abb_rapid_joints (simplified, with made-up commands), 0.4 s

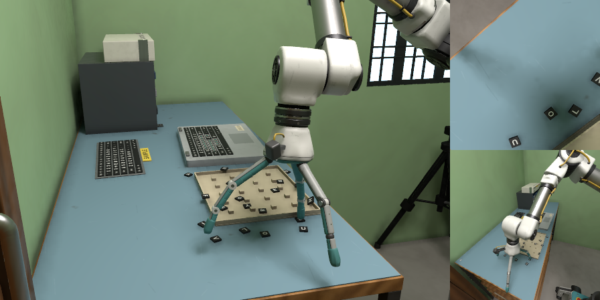R joints 129 3 -130 105 114 -41 151, 574 106 20, 12 15 -98, 38 -92 -9, 175, tips 0 -124 183, 107 62 182, -108 62 182. Torso joints 282. Base. Camera 796 733 415, -19 -93 -33, -98 20 0
MoveAbsJ [128.7,3.2,-130.2,104.5,113.9,-40.9,150.7], v10, fine, tool0;
g_MoveTo 174.9;
Set_thumb [0.0,-124.4,182.8];
Set_index [107.4,61.9,182.2];
Set_middle [-108.5,62.4,181.9];
Set_torso [282.0];
Set_base [0.0,0.0,0.0];

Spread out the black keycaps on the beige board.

MoveAbsJ [129.4,2.0,-129.0,104.8,114.1,-41.2,152.3], v50, fine, tool0;
Set_thumb [0.0,-124.2,183.1];
Set_index [107.3,61.9,182.6];
Set_middle [-108.0,62.0,182.3];
